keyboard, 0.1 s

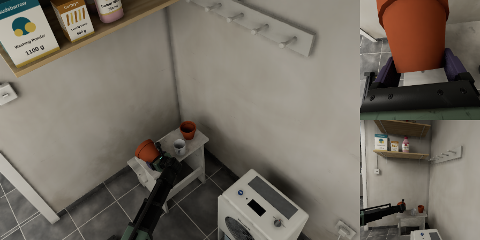R -249 1303 908, -59 53 61, 71 0 70, 81. Base. Camera 1878, -7 74 67, 100 9 0

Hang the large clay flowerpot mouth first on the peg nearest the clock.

> r11 s1 x10
